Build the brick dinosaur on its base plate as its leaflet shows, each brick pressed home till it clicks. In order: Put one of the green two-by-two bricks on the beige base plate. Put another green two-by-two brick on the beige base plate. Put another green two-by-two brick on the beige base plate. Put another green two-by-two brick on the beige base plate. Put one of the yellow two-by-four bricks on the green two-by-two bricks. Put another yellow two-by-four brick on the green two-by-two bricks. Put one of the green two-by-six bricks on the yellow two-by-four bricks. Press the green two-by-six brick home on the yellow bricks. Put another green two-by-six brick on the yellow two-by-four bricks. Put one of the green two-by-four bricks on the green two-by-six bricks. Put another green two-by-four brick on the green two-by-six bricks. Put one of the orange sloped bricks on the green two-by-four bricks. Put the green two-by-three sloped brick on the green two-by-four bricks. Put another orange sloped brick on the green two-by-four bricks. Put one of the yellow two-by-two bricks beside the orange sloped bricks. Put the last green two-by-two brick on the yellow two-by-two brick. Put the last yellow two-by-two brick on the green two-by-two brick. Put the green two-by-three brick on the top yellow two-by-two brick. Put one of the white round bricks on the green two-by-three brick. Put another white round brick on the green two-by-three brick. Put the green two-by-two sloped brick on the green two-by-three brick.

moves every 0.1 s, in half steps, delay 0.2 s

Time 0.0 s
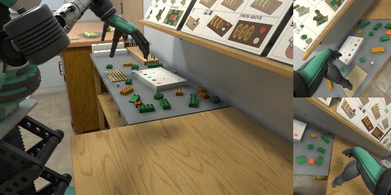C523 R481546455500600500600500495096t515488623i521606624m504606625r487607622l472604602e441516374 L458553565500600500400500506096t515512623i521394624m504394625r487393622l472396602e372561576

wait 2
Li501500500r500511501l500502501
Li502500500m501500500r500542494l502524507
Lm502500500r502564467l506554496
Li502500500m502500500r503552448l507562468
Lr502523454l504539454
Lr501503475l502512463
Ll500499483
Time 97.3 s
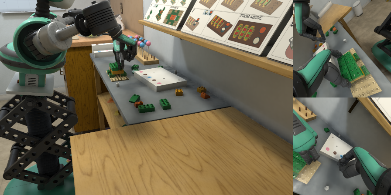C523 R475575551500600500595500532000t515541620i524549625m504547624r490543555l478542550e459517458 L459593586502600501468499595090t513507624i524402625m506401625r489457556l478458551e388533659

Rt502516494i497491496m500492495r500498504l501498504 L501512502
Rt504530486i495485492m499485490r500499502l500499502 L501516502
Rt505530485i496488493m499486491r500500499l500500499 L501526502501500502500t504456500m499521499
Rt504521490i497492495m499491494r500501497 L500532500
Rt502511495i499495498m498495497l500501498 L501538502502500503500t503454499i498522501
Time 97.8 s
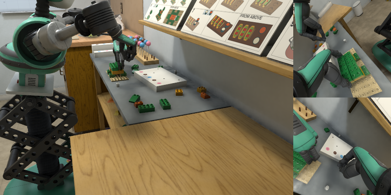C523 R475575551500600500595500532000t513540620i522545624m505546623r490542559l478540553e459517458 L459593586502600501468500595090t514507624i524402626m507402625r489457556l478458551e388533658

Rt501503498i501498499m497499499r500501498l500501498 L501540502
Rt500494501i503501501m497502502r500501498l500501498 L499538503502500503500
Rt500490502i501504501m500504502l500501499 L499532503
Rr500500501l501500501
Rt500498501i500499500m501500500r500499504l501499503
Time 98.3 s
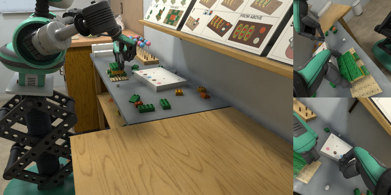C523 R475575551500600500595500532000t515540620i524549625m504548624r490543555l478542550e459517458 L459594586502600502468499595090t514508624i524403625m506402625r489457556l478458551e388533658

Rt502516495i498493497m500492496l501498504
Rt504530487i496487493m499485491l501499502
Rt504530485i496486492m499486490r500500499l500500499
Rt503520490i497489494m499491494r500501497
Rt502511495i500492496m498495497l500501498
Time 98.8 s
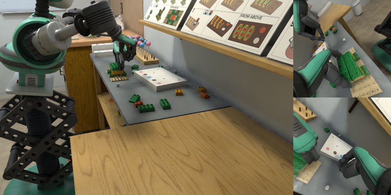C523 R475575551500600500595500532000t515543619i522547624m506545623r490542559l479540553e459517458 L459594586502600502468499595090t514508624i524403625m506402625r489457556l478458551e388533658

Rt501502499i503496499m498499500r500501498l500501498
Rt500494501i505500500m499503502r499501498l500501498
Rt499489503i501503502m501506503l500501499 L499528503
Rt499491502m501505502r500499501l501500501 L499522503
Rt500498501i499500500m501501500r500498504l501499503 L499514503
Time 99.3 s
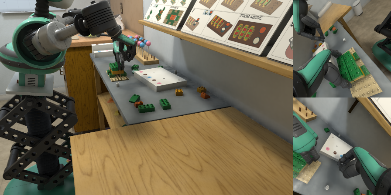C523 R475575551500600500595500532000t515541620i524549625m504547624r490543555l478542550e459517458 L459594586502600502468499595090t514508624i524403625m506402625r489457556l478458551e388533658

Rt502516494i497491496m500492495l501498504 L501508502
Rt504530487i495484492m499485491l500499502 L501504502
Rt504529486i496485492m499486491r500501499l500500499 L500504500
Rt503519491i497489494m499491494r500501497
Rt501510495i499492496m498495497l500501498
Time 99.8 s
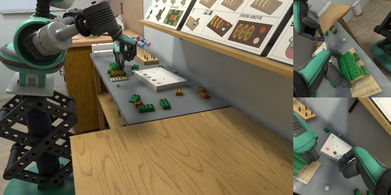C523 R475575551500600500595500532000t515543619i523548624m506545622r490542559l478541553e459517458 L459594586501600502468499595090t514507624i524402625m506402625r489457556l478458551e388533658

Rt500502499i501496499m498499500r500501498l500501498
Rt499493502i501500501m499503502r500501498l500501498 L499502503
Rt499489503i501503502m502505503l500501499 L499496503
Rr500500501l501500501 L499492503
Rt500498501i500499500m500501501r500499503l501499503 L500488500
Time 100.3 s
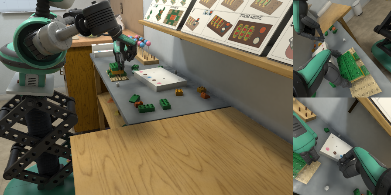C523 R476575551500600500595500532000t515542620i524549625m504546623r490543555l478542550e459517458 L459594586501600502468498595090t514507624i524402625m506401625r489457556l478458551e388533658

Rt502516494i497492496m499492495r500498504l501498504 L500488500
Rt504530486i495485492m499485490r500499502l501499502 L499492498
Rt504529485i495486492m499486490r500500499l501500500 Lt501455499
Rt503519491i497489495m500492495r500501497l500501498
Rt501510495i499492496m499495497
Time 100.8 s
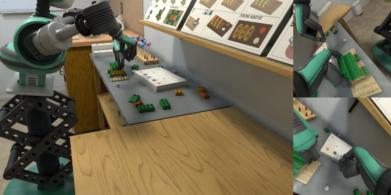C523 R476575551500600500595500532000t515543619i522548624m505545622r490542559l479541553e459517458 L459592587501600502468498595090t514507624i524402625m506401625r489457556l478458551e388533658

Rt499502499i499497499m498500500r500501498l500501498
Rt498494502i500502501m499503502r500501498l500501498 L500500500
Rt499489503i500504502m501505503
Rr500500501l500499501
Rt499494501i500501500r500499503l501499503 L498502501
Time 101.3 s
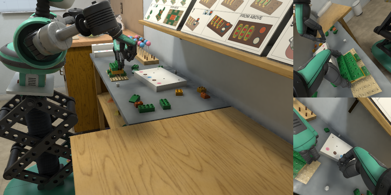C523 R476575551500600500595500532000t515542620i524549625m505546623r490543555l478542550e459517458 L459592587501600502468498595090t513507624i524402625m506401625r489457556l478458551e388533658

Rt501509497i498494497m500496497r500498504l501498504 L497508502499500498500
Rt503524491i496487494m499489493r500499503 L495512503496500498500
Rt504532485i495484492m499485490r499500500l500500501 L497510502
Rt504525487i496487493m497488492r499501498l500501498 L499506498e500498500
Rt502516492i497491495m497492495 L501506497e502494499
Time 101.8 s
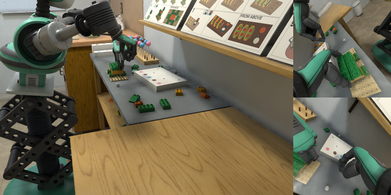C523 R476575551500600500595500532000t515541620i523547624m508547623r490542559l479540554e459517458 L459593587502600501468500595090t513507624i524402625m506401625r489457556l478458551e387534659

Rt501507496i499495497m497497498r500501497l500501498 L501506497
Rt500499500i500499500m497501501l500501498 L501506497
Rt499491503i502503502m498504503r500501498
Rt500491503r500501500l501500500 L500508500500500500500
Rt500493502r500499502l501499502
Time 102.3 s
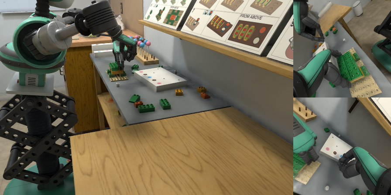C523 R475575551500600500595500532000t515542620i524549625m504547623r490543555l478542551e459517458 L459594587502600501468500595090t513507624i524402625m506401625r489457556l478458551e387533659

Rt501508497i498494497m500496497r500499504l501499503 L501510502
Rt503524490i496487494m499488492 L501516502
Rt504532484i494484491m498484489r500500501l500500501 L500522500
Rt504525487i495488493m498488492r500501498l500501499 L500530500
Rt502515492i496493496m497494496l500501498 L500532500501500502500t503454500
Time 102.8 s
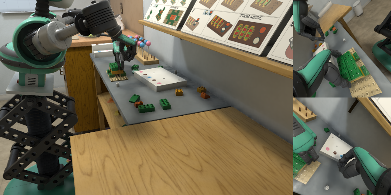C523 R475575551500600500595500532000t516541620i525546624m507546623r490542559l478541553e459517458 L459594587503600501468500595090t513507624i524402625m506401625r489457556l478458551e387533659

Rt501507497i498496499m497498499r500501498 L501532502
Rt500497500i499500500m500502501r500501498l500501498
Rt499488503i500503501m502507504r500501498 L501530502
Ri500502501r500500499l501500500 L501530502
Rt499492503r500499502l501498502
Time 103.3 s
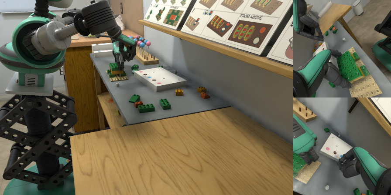C523 R475575551500600500595500532000t516543619i524549625m504545622r490544556l478543551e459517458 L459595587503600501468500595091t513508624i524402625m506402625r489457556l478458551e387534659

Rt501509498i498494498m500495498r500498504l501498503 L501526502t502472503i499513502m500512500
Rt503525490i496486493m499487492 L501518502t500495501i500502500m500502500
Rt505532484i495483491m498484490r500500501 L501510502t500501500i500499500m500499500
Rt504525487i495488493m498488492r500501498l500501498 L501502502t500501500i500499500m500499500
Rt502515493i496494497m498493496 L500496500t500501500i500499500m500499500
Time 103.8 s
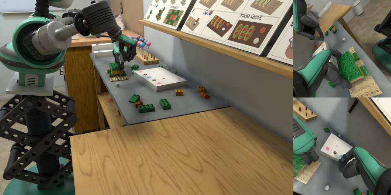C523 R475575551500600500595500532000t515541620i524546624m506546623r490542559l479541553e459517458 L459596586503600501468500595092t513509623i524402625m506401625r489457556l478458551e387534659

Rt501507497i500495498m498497499r500501498 L498494501t500501500i500499501m500498501
Rt500498500i501499500m498501501r499501498l500501498 L497486499t501503499i499497500m500493500r500502502l500501502
Rt499490503i501503502m498505503r499501498 L500466500t501502499m500494500r500501504l500501503
Rt499490502r500500499l501500500 L514450507t501500500i500496499m500496500r500502507l501502506e502478496
Rt499492502r500499502l501499502 L547450529i500497499l501500504
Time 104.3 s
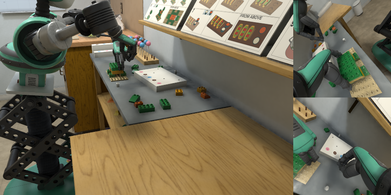C523 R476575551500600500595500532000t516542620i525548625m505546624r490543556l478542550e459517458 L459594587502600501468499595096t514513623i524397625m506395625r490458557l478459551e387534659

R495502508t501508497i498495498m500496497r500498504l501498504 L580464546499500503500t501499501r500500504l501500502
R484508527t503524491i496488494m499488492 L603490560498500504500r500500502l500500502
R470516553t504532484i495484491m499484489r500500501l500500501 L609508563r500500502e568510468
R452528581t503525487i496488493m497488492r500501498l500501498 L605514563498498501500e565512465
R444536593t502515493i497492496m497493496 L590512554r500500502l501500502e558510465
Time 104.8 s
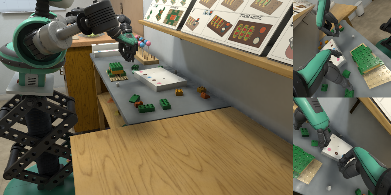C523 R473576554500600500595500532000t516542620i524547624m507546623r490542559l479540553e460516460 L476586597500600501468499595096t515513623i524394624m506393625r490459563l478460557e394532656

R445534588t501507497i501494498m497497499r500501498l500501498 L566510540497500499500
R455530570t500498500i503498500m498501501r500501498l500501498 L542510525r500501501
R470524546502498499500t499490503i502502502m498505503r500501498 L521506510l500501501
R481520526r500500499l501500500
R492516510r500499502l501499502
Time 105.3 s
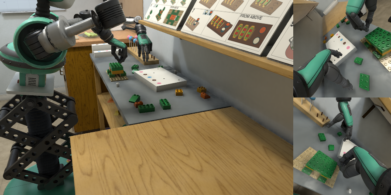C523 R461584574500600499595500532000t516542619i524549625m505546623r490543556l478542550e464516486 L494589608500600499468501595096t515512623i524394624m506393625r490459566l479460559e408535648

R497514502501500502500t501508497i498495498m500496497r500498504l501498504
R500512500t503524490i496489494m500488492
R500510500t504532484i495485492m499484489r500500501l500500501
R500510500t503523489i497491494m499490494r500501497l500501498
R499512498t502514494i499495497m497496498r500501497
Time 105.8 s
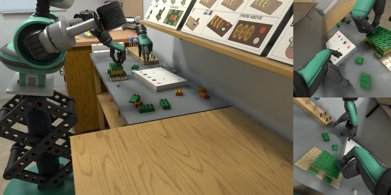C523 R460588577500600500595500532000t515540620i523545624m507546622r490542559l479540554e465518491 L494589608500600500467500595096t515512623i524394624m506393625r490460566l478461560e408535647

R499518498t500504498i500499499m498500500l500501498
R497522499t499494501i500504502m499503502r500501498l500501498
R499526498t499490503i501506503m501505503 L501500502
R498528497r500500501l501500501
Ri502507503r500499503l501499503
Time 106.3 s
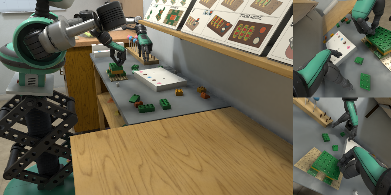C523 R460588577501600502595499532000t514539620i523545623m505547623r490543556l478542550e465519491 L494589608500600500467500595096t515512623i524394624m506393625r490460566l478461560e408535647

Rt501501499i502506502m500502501r500498504l501498504
Rt503518494i500499499m500495498
Rt504530486i498493496m499489494r500500501l500500501
Rt504529485i497492495m499489493r500501498l500501498
Rt503519491i498498499m499493496
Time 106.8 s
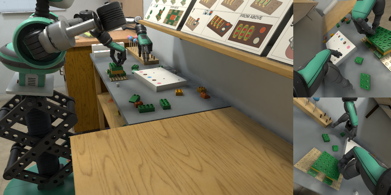C523 R461588577501600502595499532000t514537621i523543623m505545622r490541559l479540554e465519491 L494589608500600500467500595096t515512623i524394624m506393625r490460566l478461560e408535647

Rt502509496i500502501m498498499r499501497 L502500503
Rt501500499i502504502m498502501l500501498
Rt500492501i503508503m498506503r500501498
Rl500500499 L503500501
Rr500499502l501499502
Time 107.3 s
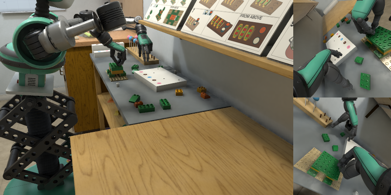C523 R461588577501600502595499532000t514539620i523544623m505546623r490543556l478541551e465519491 L494589608500600500467500595096t515512623i524394624m506393625r490460566l478461560e408535647

Rt501502500i502506503m500502502r500499503l501499503
Rt503518494i500499500m500495498r500499504l501499503
Rt505531486i498492495m499489493r500500501l500500501
Rt505530486i498492495m499489493r500500498l500501499
R492536495495498503500t503519492i498498499m499494496l500501498
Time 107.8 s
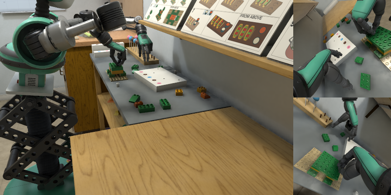C523 R461588577501600502595499532000t514537620i523543623m505545622r490542559l479541553e465519491 L494589608500600500467500595096t515512623i524394624m506393625r490460566l478461560e408535647

R493548493492498503500t501509497i500501501m498498499r500501497
R497556488t501501499i504503502m498502501r500501498l500501498
R494558490t500493502i504509504m498506504r500501498
R505502504500500500500t500492501i504510504m500507503r499501499
Rm500507504r500499502l501499502
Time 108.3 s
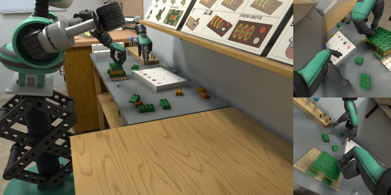C523 R461588577501600502595498532000t513538620i522543622m505545622r490543556l478542551e465519491 L494588608500600500467500595096t515512623i524394624m506393625r490460566l478461560e408535647

Rt501498501i503508503m500505503r500499503l501498503
Ri501503501m500501501r500499504l501498503
Rt501502501i501503501r500499503l500499502
Rt501505500i500500499m501499499l500500502
R500504500t502519494i497492496m500491495
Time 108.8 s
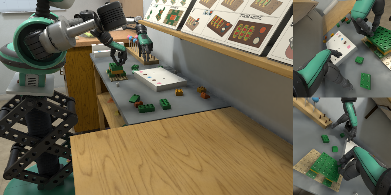C523 R461588578502600503595497532003t514532622i525549625m505550625r490542559l479540553e465519491 L494588608500600500467500595096t515512623i524394624m506393625r490460566l478461560e408535647

R499500498t504531487i495485493m499485491r500500499l501500500
R495494508t504529485i495485492m499486491r500501498l500501498
R491490523498500501500t503521490i497488494m499490494r500501497
R483494544497500502500t502512494i501491495m499494496l500501498
R478500562497500502500t501504498i502495498m499498499r500501497l500501498
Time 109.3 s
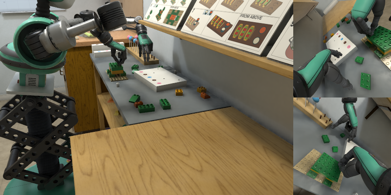C523 R461588578501600502595498532000t515543620i520549625m506546623r490542559l479541554e465518491 L494589608500600500467500595096t515512623i524394624m506393625r490460566l478461560e408535647

R478504562497500502500t500495501i503500500m499502501l500501498
R482506550t499490503i501503502m501505503r499501498l500501498
R490508528t499491502m500504502r499500501l501499500
R495508510t499495501i500501500m500502501r500499503l501498502
R500510500t501514495i497492497m499493496r500499504l501498503
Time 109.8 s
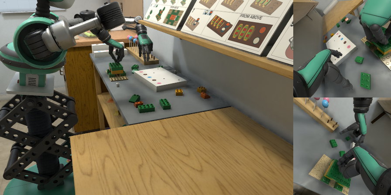C523 R456588592500600499595501532000t515537621i525550626m505549625r490543555l478543550e462519505 L494589608500600500467500595096t515512623i524394624m506393625r490460566l478461560e408535647

R499512498t502521492i496487494m499487493r500499502
R499514498t502513496i497490496m500491496
R500520500t501508498i498495498m500493497r500500501
R497524499498498501500t501509498l500500501
R499528498t502504500i499498499m502496499r500500501
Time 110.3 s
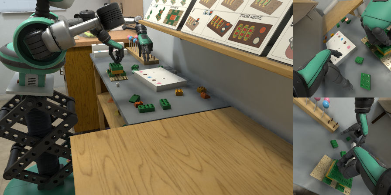C523 R456588593500600500595500532000t514538621i524545624m505548625r490542559l478540553e462520507 L494589608500600500467500595096t515512623i524394624m506393625r490460566l478461560e408535647

Rt501500501i500499500m502497499r500499502l501500502
R499530498t501502501
Rt501504500i499498499
Rt500505500i498497499m500496498r500500501
Rt500506499
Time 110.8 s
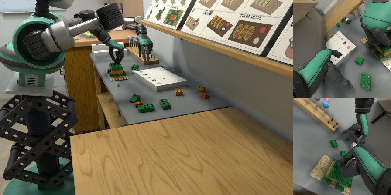C523 R457589592500600500595500532000t516537622i524546624m506547625r490541561l479540555e462520507 L494589608500600500467500595096t515512623i524394624m506393625r490460566l478461560e408535647

hold
Rt500508498i498495498m499494497
hold
Rt500510497i498494497m499493496r500500499
R498520504t500505498i500499499m499498498
R498508504t500492501i503515503m501514501r500500502l500500502
R498496504t499479502i502528502m501528501r500499503
R500484500t500475502i501528501m501531501r500498503
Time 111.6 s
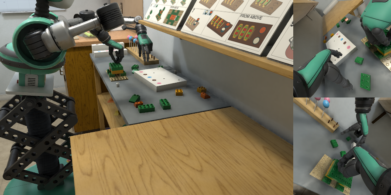C523 R456589592500600500595500532000t516538622i523547624m506548625r490541561l479540556e462520507 L494589608500600500467500595096t515512623i524394624m506393625r490460566l478461560e408535647

R505482482500506500500t499475502i500525500m500527501r500500502l500500502
R515486460500516500500t500489500i499514499m499513499r500500502
R526494429500526500500t500498500i499506500m499503500l500499501
R535498403500536500500m499499500l500499501
R541504386500544500500m500498500
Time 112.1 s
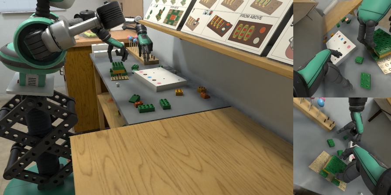C523 R458585588500600500597501526055t515512624i524580625m507583625r490540566l479540559e462519504 L494589608500600500467500595096t515512623i524394624m506393625r490460566l478461560e408535647

R542508380498546501500
R542512378497546499500m500499500
R542512378497548499500
R544512376497548499500e493500412
R542512378498548501500
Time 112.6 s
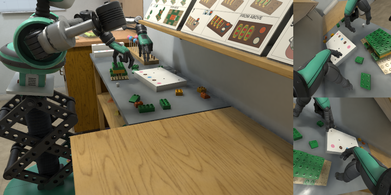C523 R468587558500600500599500488052t515513624i523581626m506581625r490540566l478539559e465518484 L494589608500600500467500595096t515512623i524394624m506393625r490460566l478461560e408535647

R542514378498546501500
R542514378497546499500
R544514376497546499500
R544514376499548498500
R544514376499548498500
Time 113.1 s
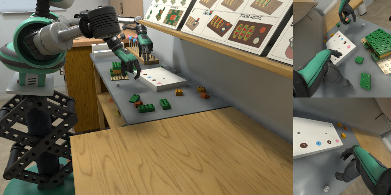C523 R479590527499600500586501450052t515513624i523581626m506580625r490540566l478539559e461521461 L494589608500600500467500595096t515512623i524394624m506393625r490460566l478461560e408535647

R544512376497548499500e458522424
R542512378497546499500e457520433
R542512378497546499500
R544512379497546499500
R541514383497546499500
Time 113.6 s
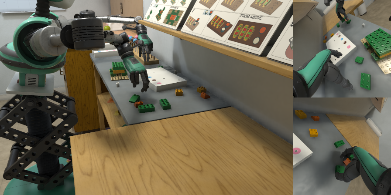C523 R489594497499600500559500419052t515513624i523581626m506580625r490540566l478539559e452527440 L494589608500600500467500595096t515512623i524394624m506393625r490460566l478461560e408535647

R534512402499538498500
R527510423499528498500
R519508448499520498500
R512508466497514499500
R505506482
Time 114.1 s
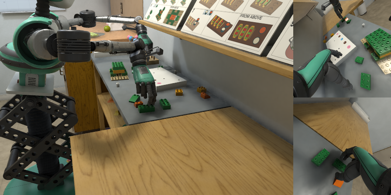C523 R498597472499600500530500405052t515513624i523581626m506580625r490540566l478539559e442533429 L494589608500600500467500595096t515512623i524394624m506393625r490460566l478461560e408535647

hold
R501500497500500500500
R500500500
hold
hold
